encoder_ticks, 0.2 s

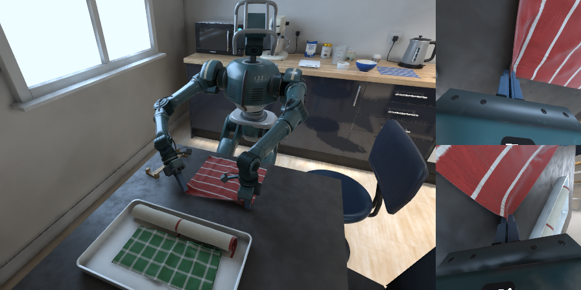R joints 65 32 -72 70 -87 48 -127, 623 -93 17, 33 61 -72, 34 64 69, 2. L joints 93 10 -124 38 -62 78 -66, 613 177 22, -9 5 -99, -100 -1 9, 2. Torso joints 275. Base. Camera 1261 316 705, -78 -32 -54, -38 93 0
2784,2411,1229,2843,1059,2598,605,2,3106,2158,638,2484,1347,2938,1297,2,275,0,0,2048

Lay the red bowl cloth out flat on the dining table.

2785,2410,1229,2842,1059,2599,605,17,3105,2157,638,2478,1347,2939,1293,12,275,0,0,2048
